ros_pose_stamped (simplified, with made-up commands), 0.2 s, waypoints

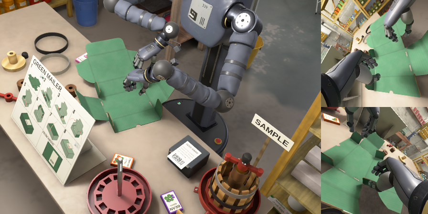R 397 -8 110, 10 -1 -100, 98 -18 10, 25, tips 15 27 125, 21 67 126, 4 67 125, -12 67 122, -28 69 109. L 521 106 150, 8 -6 -99, -18 98 -8, 24, tips 15 -27 124, 22 -66 125, 4 -67 125, -13 -67 122, -27 -69 109. Base. Camera 1146 917 1140, -47 -50 -73, -79 61 10
right_pose: {position: {x: 0.3972, y: -0.0075, z: 0.1104}, orientation: {x: 0.767, y: 0.640, z: 0.034, w: 0.033}}
right_gripper: {position: 0.0253}
right_thumb: {thumb_x: 0.0151, thumb_y: 0.0266, thumb_z: 0.1246}
right_index: {index_x: 0.0210, index_y: 0.0668, index_z: 0.1256}
right_middle: {middle_x: 0.0039, middle_y: 0.0669, middle_z: 0.1253}
right_ring: {ring_x: -0.0122, ring_y: 0.0673, ring_z: 0.1217}
right_little: {little_x: -0.0281, little_y: 0.0692, little_z: 0.1091}
left_pose: {position: {x: 0.5211, y: 0.1055, z: 0.1496}, orientation: {x: -0.093, y: 0.994, z: -0.036, w: 0.036}}
left_gripper: {position: 0.0244}
left_thumb: {thumb_x: 0.0151, thumb_y: -0.0272, thumb_z: 0.1242}
left_index: {index_x: 0.0215, index_y: -0.0664, index_z: 0.1252}
left_middle: {middle_x: 0.0041, middle_y: -0.0667, middle_z: 0.1251}
left_ring: {ring_x: -0.0126, ring_y: -0.0674, ring_z: 0.1216}
left_little: {little_x: -0.0274, little_y: -0.0690, little_z: 0.1095}
base: {forward: 0.0000, left: 0.0000, turn_left: 0.000}

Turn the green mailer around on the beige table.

right_pose: {position: {x: 0.4000, y: -0.0062, z: 0.1057}, orientation: {x: 0.786, y: 0.618, z: -0.015, w: 0.017}}
right_gripper: {position: 0.0254}
right_thumb: {thumb_x: 0.0153, thumb_y: 0.0273, thumb_z: 0.1239}
right_index: {index_x: 0.0210, index_y: 0.0672, index_z: 0.1251}
right_middle: {middle_x: 0.0039, middle_y: 0.0664, middle_z: 0.1250}
right_little: {little_x: -0.0280, little_y: 0.0691, little_z: 0.1091}
left_pose: {position: {x: 0.5538, y: 0.0838, z: 0.1633}, orientation: {x: -0.045, y: 0.999, z: -0.010, w: 0.024}}
left_thumb: {thumb_x: 0.0154, thumb_y: -0.0277, thumb_z: 0.1243}
left_index: {index_x: 0.0215, index_y: -0.0658, index_z: 0.1252}
left_middle: {middle_x: 0.0041, middle_y: -0.0662, middle_z: 0.1251}
left_ring: {ring_x: -0.0126, ring_y: -0.0675, ring_z: 0.1216}
left_little: {little_x: -0.0274, little_y: -0.0691, little_z: 0.1095}
base: {forward: 0.0001, left: 0.0000, turn_left: 0.000}
